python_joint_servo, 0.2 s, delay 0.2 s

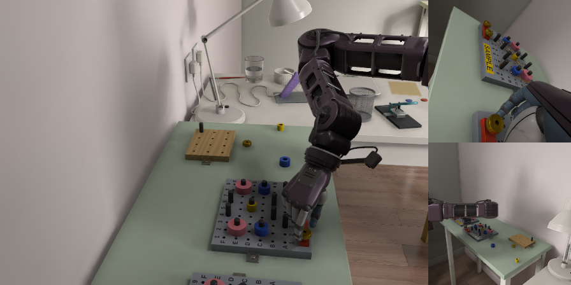R joints 89 28 -105 130 47 -55 59, 365 60 44, 0 0 -100, 54 84 0, 21, tips 12 17 104, 13 64 106, 5 37 54, -9 36 48, -19 35 43. Torso joints 580. Base. Camera 403 672 538, 18 -87 -47, -98 -19 -3
arm.servo_j([1.552, 0.490, -1.838, 2.276, 0.820, -0.968, 1.030])
arm.gripper.move(0.021)
arm.move_thumb(0.012, 0.017, 0.104)
arm.move_index(0.013, 0.064, 0.106)
arm.move_middle(0.005, 0.037, 0.054)
arm.move_ring(-0.009, 0.036, 0.048)
arm.move_little(-0.019, 0.035, 0.043)
torso.move(0.580)
base.move(0.000, 0.000, 0.000)

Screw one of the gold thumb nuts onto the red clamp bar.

arm.servo_j([1.556, 0.579, -1.852, 2.332, 0.815, -0.953, 0.998])
arm.gripper.move(0.026)
arm.move_thumb(0.012, 0.013, 0.104)
arm.move_index(0.013, 0.068, 0.105)
arm.move_middle(0.005, 0.036, 0.061)
arm.move_ring(-0.009, 0.034, 0.054)
arm.move_little(-0.018, 0.033, 0.048)
